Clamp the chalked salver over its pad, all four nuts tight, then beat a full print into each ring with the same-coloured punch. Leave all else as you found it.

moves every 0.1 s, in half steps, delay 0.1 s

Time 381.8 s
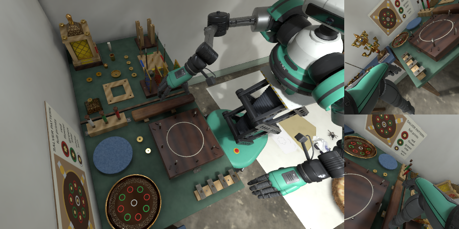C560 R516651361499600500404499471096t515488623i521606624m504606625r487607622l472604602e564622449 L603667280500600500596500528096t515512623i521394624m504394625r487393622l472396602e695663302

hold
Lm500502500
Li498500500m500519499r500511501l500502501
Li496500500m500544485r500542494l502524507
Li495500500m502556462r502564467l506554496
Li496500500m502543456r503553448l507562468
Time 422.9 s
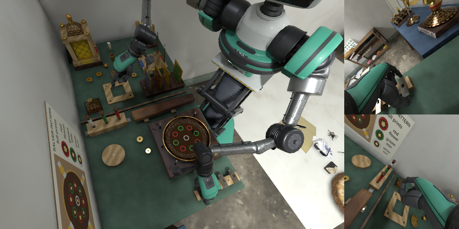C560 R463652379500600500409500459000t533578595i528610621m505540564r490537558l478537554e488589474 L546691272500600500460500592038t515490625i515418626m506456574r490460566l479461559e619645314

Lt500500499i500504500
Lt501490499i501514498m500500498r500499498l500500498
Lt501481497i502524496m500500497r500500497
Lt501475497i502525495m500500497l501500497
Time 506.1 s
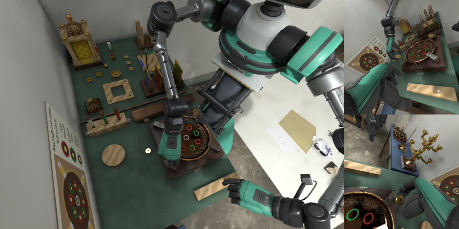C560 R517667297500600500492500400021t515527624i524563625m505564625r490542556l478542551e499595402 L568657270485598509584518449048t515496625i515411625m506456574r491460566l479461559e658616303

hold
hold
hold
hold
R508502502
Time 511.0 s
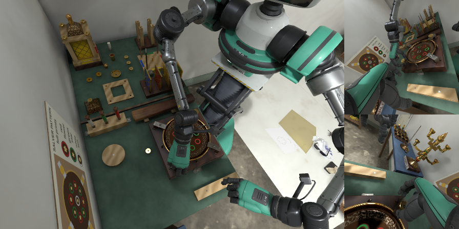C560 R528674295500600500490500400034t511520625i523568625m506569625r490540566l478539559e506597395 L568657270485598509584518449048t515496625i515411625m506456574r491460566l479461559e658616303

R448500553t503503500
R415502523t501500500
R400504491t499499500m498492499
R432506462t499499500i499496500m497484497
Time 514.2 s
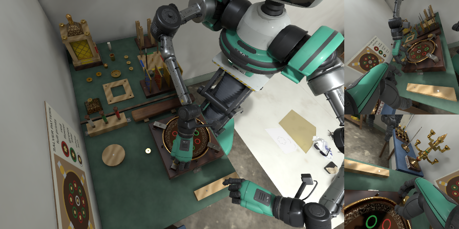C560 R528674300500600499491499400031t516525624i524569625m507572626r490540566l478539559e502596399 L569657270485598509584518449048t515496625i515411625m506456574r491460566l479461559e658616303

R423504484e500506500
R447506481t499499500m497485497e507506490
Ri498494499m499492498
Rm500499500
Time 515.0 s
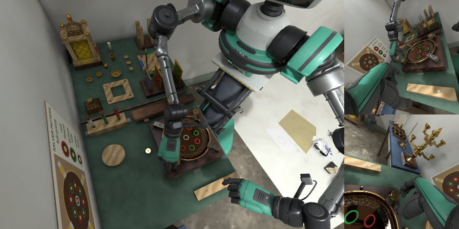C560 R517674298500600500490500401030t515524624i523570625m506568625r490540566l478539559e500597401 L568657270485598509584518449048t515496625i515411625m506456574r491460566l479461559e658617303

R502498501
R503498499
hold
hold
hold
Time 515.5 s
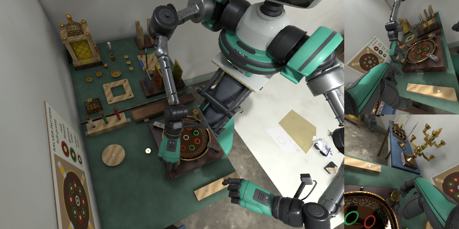C560 R517674298500600500490500401030t515524624i523569625m506569625r490540566l478539559e500597400 L568657270485598509584518449048t515496625i515411625m506456574r491460566l479461559e658617303

R503500484
R512498468i501499500
R539498462i501500500
R563500472i500501500
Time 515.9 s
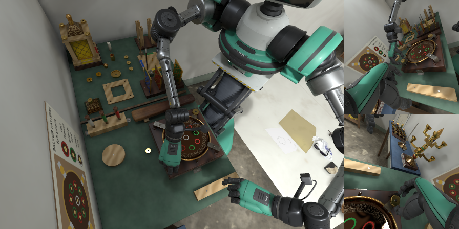C560 R518674294500600500490500401034t513520625i524568625m506569625r490540566l478539559e503599398 L568657270485598509584518449048t515496625i515411625m506456574r491460566l479461559e658617303

R572500506t506507500
R557498539t512514500e487470515
R496498558t505508499e465470539
R450498553t501502500e460482546
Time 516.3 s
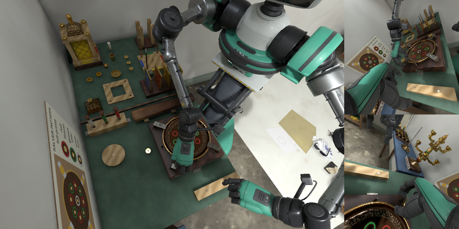C560 R529674296500600500490500400031t515523625i524569625m506569625r490540566l478539559e505597396 L568657270485598509584518449048t515496625i515411625m506456574r491460566l479461559e658617303

R429500517t499499500
R427504485
R448506479t499499500m497485497
Ri498494500m499492498
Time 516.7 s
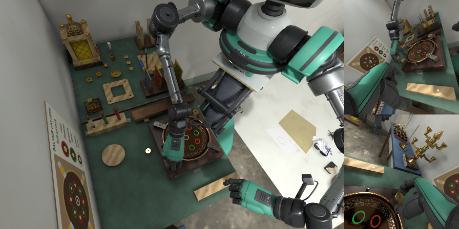C560 R519674298500600500491500400033t516525624i525573626m507572626r490540566l478539559e500596401 L569657269485598509584518449048t515496625i515411625m506456574r491460566l479461559e658616303

Ri499496500m500498500
Ri500499500m500501500
hold
hold
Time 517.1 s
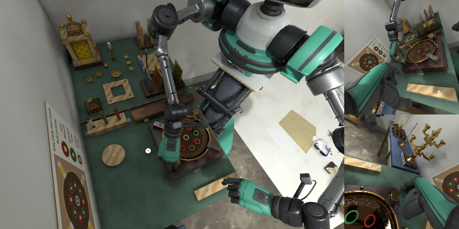C560 R517674298500600500490500401030t515524624i523569626m507568625r490540566l478539559e500597400 L568657270485598509584518449048t515496625i515411625m506456574r491460566l479461559e658616303

R503500484
R512500468
R539498462
R563498472e534496465
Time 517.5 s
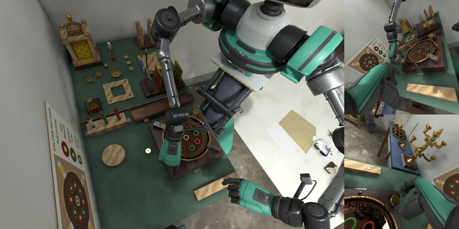C560 R518674294500600500490500401034t513521625i524569625m507569625r490540566l478539559e503598398 L568657270485598509584518449048t515496625i515411625m506456574r491460566l479461559e658616303

R572498504t506507500
R554498536t510514499
R494500559t503507499
R449500555t500501500
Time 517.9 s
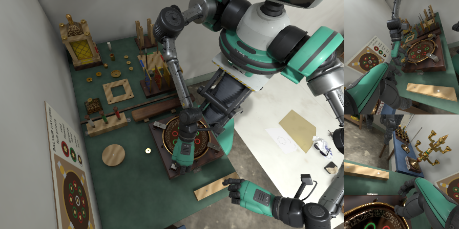C560 R530674297500600500490500400029t516525624i524569625m507569625r490540566l478539559e505596396 L569657269485598509584518449048t515496625i515411625m506456574r491460566l479461559e658616303

R429500517e471518533
R428504483
R448506479m496485497
R471502493m498491498
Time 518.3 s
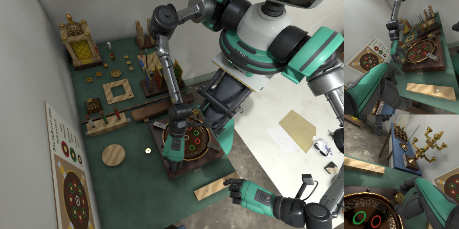C560 R519674298500600500491500400033t515525625i525573626m507572625r490540566l478539559e500598401 L569657269485598509584518449048t515496625i515411625m506456574r491460566l479461559e658616303

Rm499498500
Rm500502501
hold
hold
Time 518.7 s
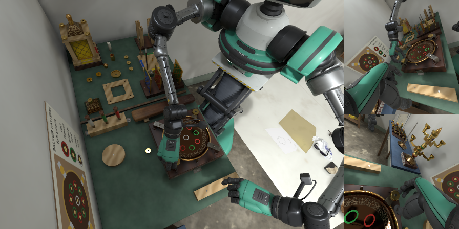C560 R516674298500600500490500401029t515524625i524569625m506568625r490540566l478539559e500598401 L568657270485598509584518449048t515496625i515411625m506456574r491460566l479461559e658616303

R519502493t500497500i500503500m500504500
R535504490i500504500m500503500
R530502493
R511500497
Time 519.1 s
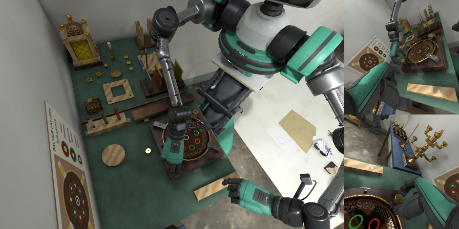C560 R521674297500600500490500401035t515522625i524572625m506572625r490540566l478539559e501599399 L568657270485598509584518449048t515496625i515411625m506456574r491460566l479461559e658616303

R502500501i500499500m500501500
Ri500499500
Rt500504500i500497500m500497500
R497500501t500510500i500492500m500491500
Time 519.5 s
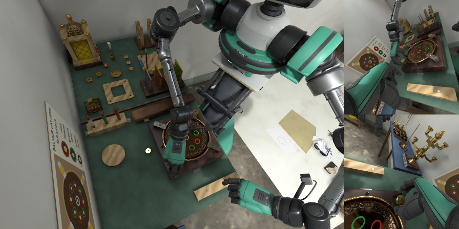C560 R522674297500600500490500401036t515522625i524572625m506572625r490540566l478539559e502599399 L568657270485598509584518449048t515496625i515411625m506456574r491460566l479461559e658616303

R495502503t500513500i500488500m500488500
Rt500506500i500493500m500494500
Rt501511496i499497498m500496497r500500499l501500499
Rt502522491i498492496m499491494r500500497l501500497
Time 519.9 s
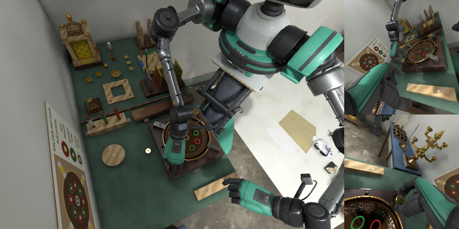C560 R521674297500600500490499401024t515527626i524565626m506566626r490540566l478539559e502599399 L568657270485598509584518449048t515496625i515411625m506456574r491460566l479461559e658616303

Rt503531487i498488495m499487493
Rt502528489r500500497
R498500499500502500500t502528489i498486496m500486495r500500497l501501498
R498500499500516500500l501501498
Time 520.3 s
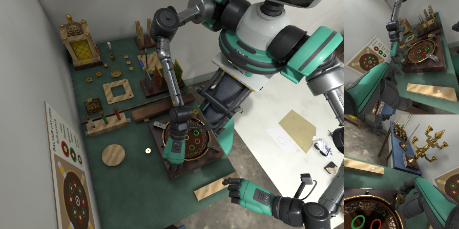C560 R521675297500600500490500401021t516530624i524566625m506566624r490540562l479539556e502599399 L568657270485598509584518449048t515496625i515411625m506456574r491460566l479461559e658616303

R500500500500530500500r500500497l500501498
R500500500501538503500
R499500497499540502500r500501497l500500498e519488481
R498500499500540500500
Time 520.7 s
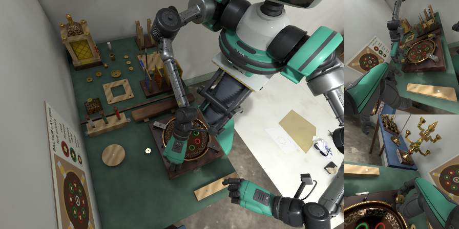C560 R522675297500600500470500405021t512530624i524565625m506566625r490540559l479540554e503598398 L568657270485598509584518449048t515496625i515411625m506456574r491460566l479461559e658616303

R498500499500540500500t508529489m499485494l500501498
R496500499502532501500
R500500500500500500500t512529489i498489496r499501499
hold
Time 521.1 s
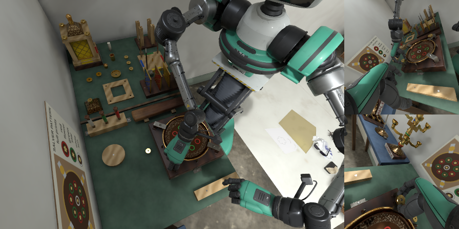C560 R522675297500600500450500414020t508530623i524563624m506567625r491541557l478541552e507597394 L569657270485598509584518449048t515496625i515411625m506456574r491460566l479461559e658616303

R497500501t514529489l500501499
Rt514529488r500501499
hold
Rt513528490
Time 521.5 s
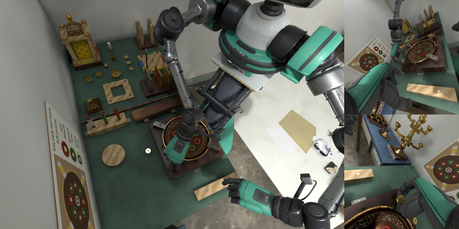C560 R522675297500600499455499411020t510530624i525563624m506566625r490542557l478542551e506597395 L568657270485598509584518449048t515496625i515411625m506456574r491460566l479461559e658616303

Rt507514496i498495498m500493497
Rt499500500i500499500m500499500r500499500
Rt500499500i500501500m500501500
Rt500498500i500502500m500502500
Rt501499500i500502500m500502500
Rt501497500i500503500m500504500
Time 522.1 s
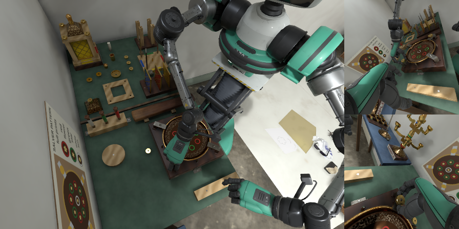C560 R522674297500600499455499411024t509527624i525565625m506568625r490541556l478542551e506597395 L568657270485598509584518449048t515496625i515411625m506456574r491460566l479461559e658616303

Rt503489500i500510500m500510500r500499502l501498502
Rt505483500i499516500m500517500r500499506l500499502
Rt507482500i499512501m500517500r500499505l501498506
Rt504492501i499507501m500513500l500499503
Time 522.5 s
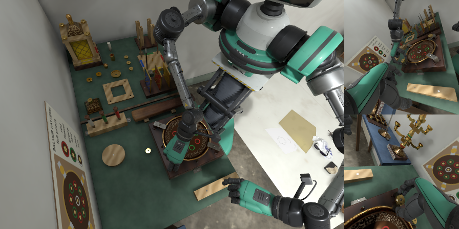C560 R522675297500600499454499411042t512518624i525574625m506577625r490540558l478541552e506597395 L568657270485598509584518449048t515496625i515411625m506456574r491460566l479461559e658616303

Rt501500500i499501500m500502500r500501504
R500498500m500494501l500499503
Rt499503500i500499500r500501503l501499503
Rt500502500m500495500r500500502
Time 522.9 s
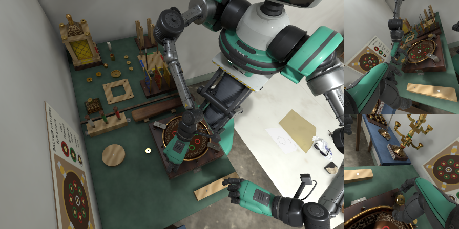C560 R522675297500600499454500411057t515511624i523581625m506586625r490541564l478539556e506597395 L568657270485598509584518449048t515496625i515411625m506456574r491460566l479461559e658616303

Rl500500502
hold
Rm500499500
hold
R500490500
R499476502
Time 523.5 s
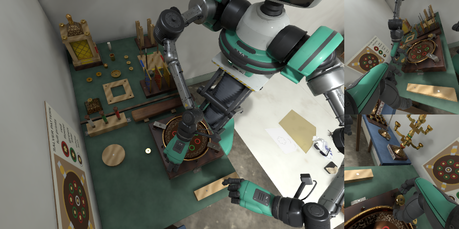C560 R522675297500600499454500411052t515513624i524580626m506580625r490541566l478539560e506597395 L568657270485598509584518449048t515496625i515411625m506456574r491460566l479461559e658616303

R507466517500484500500
R516464543500456500500e460468546
R524470564500434500500e447470569
R528480578501422498500e446480577
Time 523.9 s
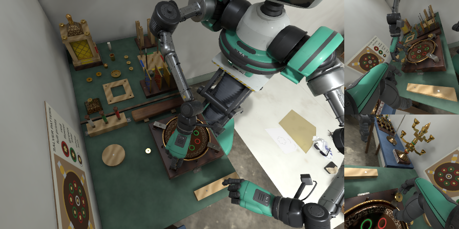C560 R523669300500600499467499406052t515513624i524580626m506580625r490541566l478539560e502593399 L568657270485598509584518449048t515496625i515411625m506456574r491460566l479461559e658616303

R532488584501416498500e454490573
R532494586501414498500
R532498584501414498500
R532500584501412498500
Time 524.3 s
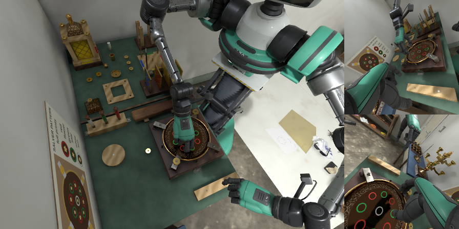C560 R530666319500600500529500404052t515513624i524580626m506580625r490541566l478539560e492590414 L568657270485598509584518449048t515496625i515411625m506456574r491460566l479461559e658616303

R532500584501412498500
R532500584501412496500
R534500584501414496500e492538525
R534502584501414498500e496526513
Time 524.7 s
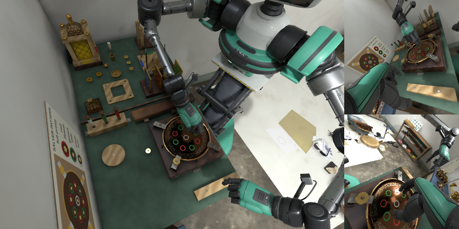C560 R536666336500600499578500438052t515513624i524580626m506580625r490541566l478539560e487600425 L568657270485598509584518449048t515496625i515411625m506456574r491460566l479461559e658616303

R532506584501416498500e500524506
R532512579503418499500e503524499
R524510564503434499500e504514493
R517510545503454499500e503508490
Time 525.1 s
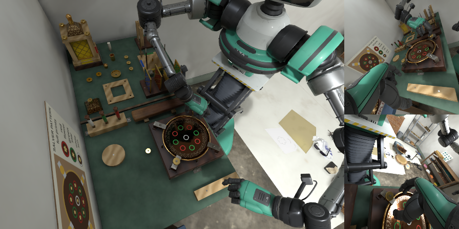C560 R542667352500600499600500490052t515513624i524580626m506580625r490541566l478539560e486604427 L568657270485598509584518449048t515496625i515411625m506456574r491460566l479461559e658616303

R511504525503474499500
R505502510500488500500
hold
hold
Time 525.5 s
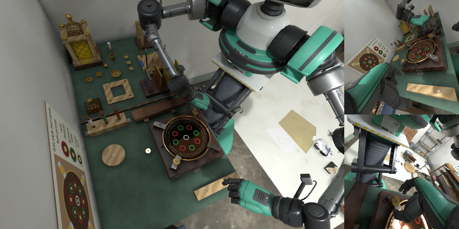C560 R543668357500600500600500507052t515513624i524580626m506580625r490541566l478539560e486605426 L568657270485598509584518449048t515496625i515411625m506456574r491460566l479461559e658616303

hold
hold
hold
R497500501
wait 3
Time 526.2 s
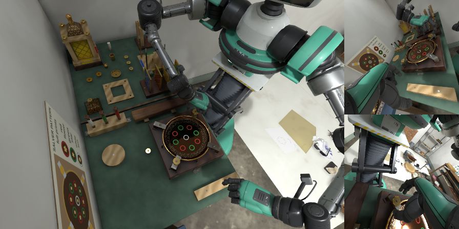C560 R543668357500600500600500507052t515513624i524580626m506580625r490541566l478539560e486606427 L568657270485598509584518449048t515496625i515411625m506456574r491460566l479461559e658616303

R502510501t500503500i500496500m500497500
R502520501t500509500i500491500m500491500
R502526501t500512500i500488500m500488500
R500524500t500511500i500487500m500488500
R499520502t500510500i500487500m500488500
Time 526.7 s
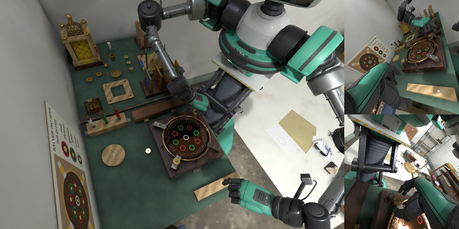C560 R543672357500600500600500507037t515520624i524572626m506573625r490541566l478539560e487607426 L568657270485598509584518449048t515496625i515411625m506456574r491460566l479461559e658616303

R499514502t500509500i500494500m500490500
Rt500504500m500499499
Rt501509497i498494498m500495497r500500499l501500499
Rt502521493i498488496m499489495r500500497l501500497
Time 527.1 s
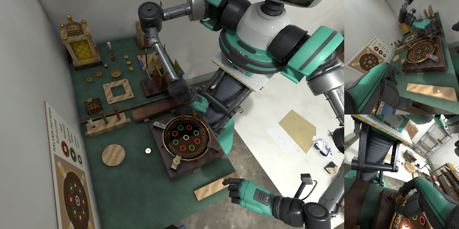C560 R544674357500600500600500507024t515526625i524564626m506565627r490541566l478539560e487609426 L569657270485598509584518449048t515496625i515411625m506456574r491460566l479461559e658616303

Rt503529488i497484494m499484493
Rr500500497
R498500499502504501500t502529489i497483494m500483493r500500497l501500497
R498500499502516501500
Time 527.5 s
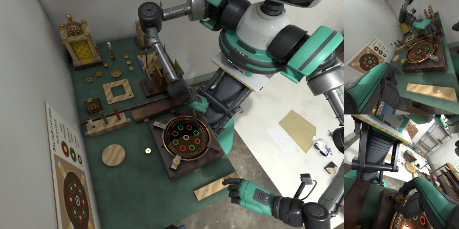C560 R544675357500600500600500507021t516529624i524563626m506565625r490541563l479539557e487609426 L568657270485598509584518449048t515496625i515411625m506456574r491460566l479461559e658616303

R498502499500530500500t502528489r500500497
R498502499500538500500r500500497l500500498e490488531
R498502499500540500500
R498502499499540502500
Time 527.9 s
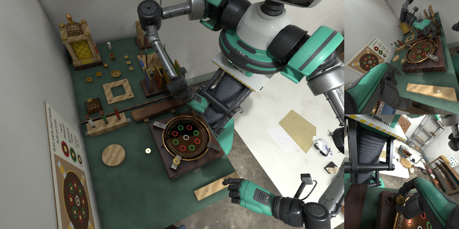C560 R544675357501600501599499490021t513528624i524562625m507566625r491540560l480539554e486608430 L568657270485598509584518449048t515496625i515411625m506456574r491460566l479461559e658616303

R499502497499540502500t508529489i497486495m498482492r499501498l500501499
R497502497499532502500
R498500499500486500500t512529489m498481492l500501499
hold
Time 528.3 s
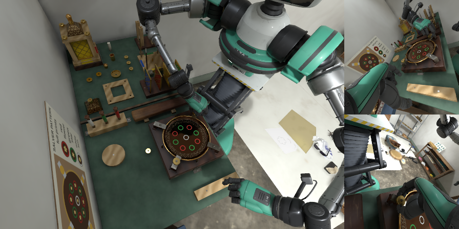C560 R544675358500600500594500465020t509529623i524561625m505566625r490541557l479540552e484606435 L568657270485598509584518449048t515496625i515411625m506456574r491460566l479461559e658616303

Rt512529489r500501499l500501499
hold
hold
Rt504516496i498492498m501491497
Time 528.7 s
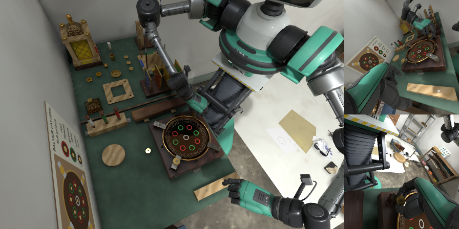C560 R544675357500600501597500476020t513528624i524561625m505565625r490542557l478541551e485607433 L568657270485598509584518449048t515496625i515411625m506456574r491460566l479461559e658616303

Rt499500500i501500500m500499500r500499500
Rt499499500i500501500m500501500
Rt500499500i500502500m499501500
Rt500498500i499502500m500501500
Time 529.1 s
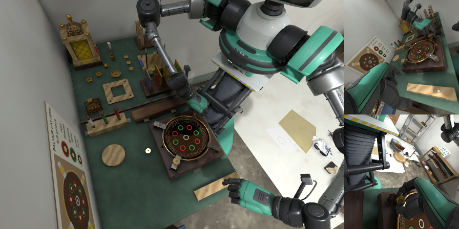C560 R544675357500600500597500476025t512526624i525564626m504567626r490541556l478541551e485607433 L568657270485598509584518449048t515496625i515411625m506456574r491460566l479461559e658616303

Rt500497500i500502500m500502500
Rt501494500i500509499m501507499r500499502l500500502
Rt502496500i500508499m501507499r500499506l500499503
Rm502504499r500499505l501497504
Rt502500500i499502500m501500500l501499505
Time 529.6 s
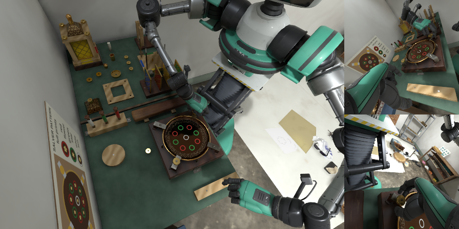C560 R544675358500600501597500476037t513521624i524572625m505574625r490540560l478540553e485607433 L568657270485598509584518449048t515496625i515411625m506456574r491460566l479461559e658616303

Rm501498500r500500502
Rr500500502
R499498497500502500500r500500502l500500502
R497500497500506500500r500500502
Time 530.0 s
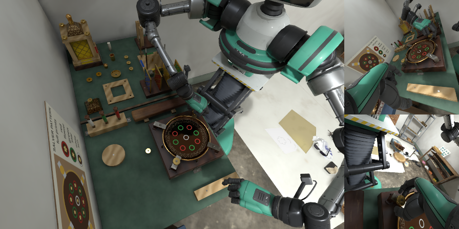C560 R544675358500600501597500476037t515521624i524573625m506573625r490540563l479540558e485607433 L568657270485598509584518449048t515496625i515411625m506456574r491460566l479461559e658616303

R497502497r500500502
R498502499l500500501
R500500500497502501500r500501501
hold
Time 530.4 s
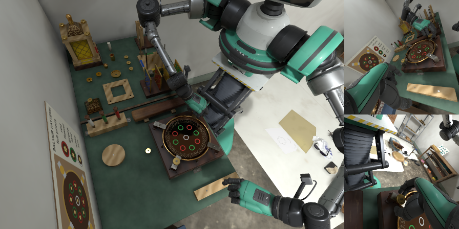C560 R543675357500600500596500473036t515521624i524573625m506572625r490540565l478539559e485607434 L568657270485598509584518449048t515496625i515411625m506456574r491460566l479461559e658616303

R500500500500500500500
R500498500t500505500i500496500m500495500
R501498498500500500500t500510500i500490500m500489500
Rt500511500i500489500m500489500
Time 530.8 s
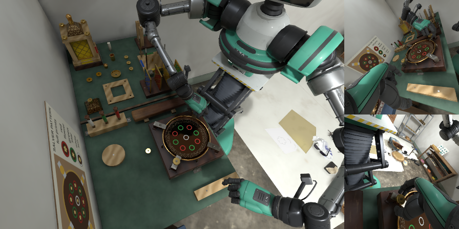C560 R543675357500600500596500473032t515523624i524571625m506570625r490540566l478539560e485607434 L568657270485598509584518449048t515496625i515411625m506456574r491460566l479461559e658616303

R503498499t500510500i500489500m500501500
Rt501505498i499499499m500497498
Rt502517494i498495497m499492496r500500497l501500497
Rt503525490i498491495m499488495
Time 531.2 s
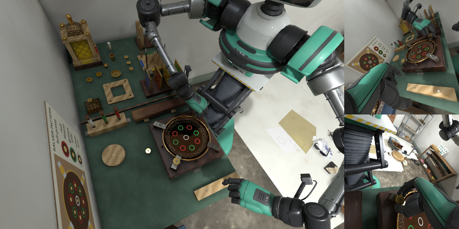C560 R544675357500600500596500473024t515528625i524566626m507567625r490540566l478539559e485607434 L568657270485598509584518449048t515496625i515411625m506456574r491460566l479461559e658616303

Rt502519494i499492497m499491497r500500497
R500498500500508500500t502522493i499488497m500488496r500500497l501500498
R502498501500518500500t503524491i498487496m500487495r500500497l500500498e496488511
R502498501500526500500t503527490i498485496m500486495l500500498
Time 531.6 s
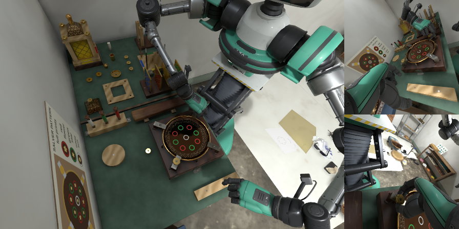C560 R543675357500600500595500469022t514529624i524566625m506566625r490540562l479539556e485607434 L568657270485598509584518449048t515496625i515411625m506456574r491460566l479461559e658616303

R501500503500530500500t504529489m499485495r500500497l500500498
R500498500500530500500t506529489l500501498
R500500500500530500500i497487496m499485494r500501497l500501498
R500500500500530500500
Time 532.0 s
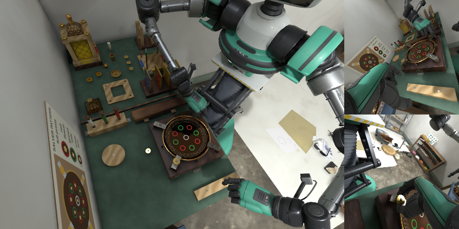C560 R544675357500600500587500451021t510529624i525564625m506566626r490540559l479540553e484605437 L568657270485598509584518449048t515496625i515411625m506456574r491460566l479461559e658616303

R500500500500532500500t510529488m500484493l500501498
R499500497500528500500t512530488r499501499
R499500497499520502500e499486504
R498500499499512502500t515529489r499501499l500501499
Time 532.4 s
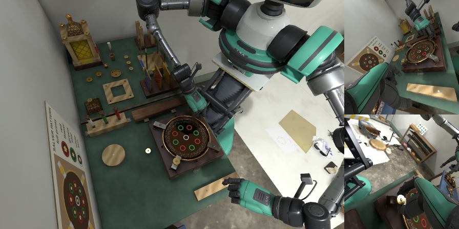C560 R544675357501600500576499435021t508529623i524564625m507567626r490541557l478541551e483603440 L568657270485598509584518449048t515496625i515411625m506456574r491460566l479461559e658616303

R498500499502510501500
R498500499502512501500t516530488r500502499
R498500499500512500500
R498500499500510500500
